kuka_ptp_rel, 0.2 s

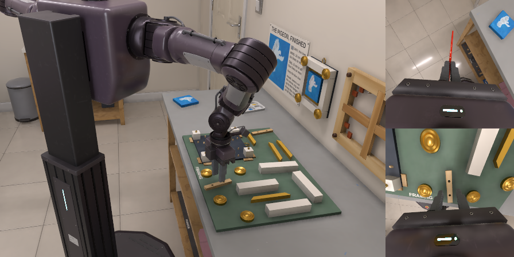R joints 78 110 -127 135 -48 -29 132, 169 -361 58, 0 0 -100, -49 -87 0, 32. L joints -30 98 16 126 -58 -21 135, 439 362 197, 41 8 -91, 18 -98 0, 3. Torso joints 761. Base. Camera -651 -784 725, 74 48 -47, 55 -84 1

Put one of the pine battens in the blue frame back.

R: PTP_REL {A1 -5.13, A2 -4.66, A3 0.84, A4 -2.60, A5 5.48, A6 -0.03, A7 2.81}
L: PTP_REL {A1 0.08, A2 0.14, A3 0.11, A4 0.00, A5 -0.15, A6 0.18, A7 0.15}
L: GRIP(0.0)
SET_torso({t1 -1.2})
